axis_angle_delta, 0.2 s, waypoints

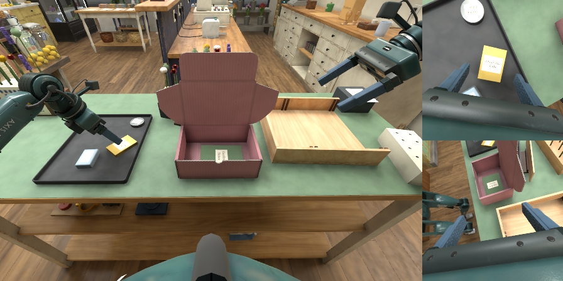R 496 -281 258, 6 71 -71, 100 -9 0, 110. L 556 327 77, 30 -25 -92, -62 -78 1, 88. Base. Head 0 42. Camera 113 0 455, 74 0 -67, 0 -100 0

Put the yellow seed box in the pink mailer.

right position: 0.0 0.0 0.0
left position: 1.1 -0.9 -3.5; rotation: 0.50 -0.71 0.50 0.1; gripper: 7.6
base: 0.0 0.0 0.0
head: 0.1 0.0
